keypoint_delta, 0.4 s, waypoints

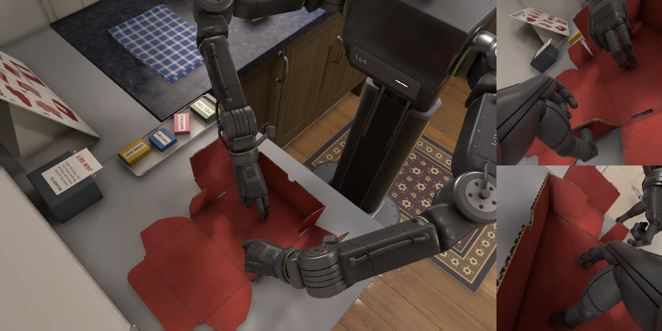R 37 827 478, 0 100 -2, 33 -2 -94, 77, tips 14 -4 104, 20 86 105, 6 87 106, -8 34 56, -18 33 50. L 45 792 309, -9 99 7, 83 11 -55, 21, tips 15 -16 90, 14 -62 91, 5 -36 62, -9 -34 55, -18 -33 49. Base. Camera 841, 2 82 57, 100 -2 0

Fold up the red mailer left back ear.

R500511499501499501499503510t501500500i500500500m501500501r500500501l500500500 L462512531495498501519502492t500491498i501508498m500500496r500500497l501499497 B500500500
